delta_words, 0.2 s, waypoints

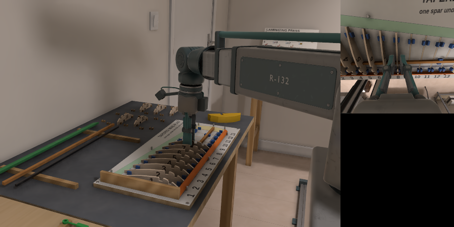R 61 355 919, 0 100 -1, 38 1 92, 13. Camera 397, 1 29 96, 100 -2 0

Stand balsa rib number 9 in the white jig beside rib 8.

R left 6 up 29 away 27 cw 4 open 7
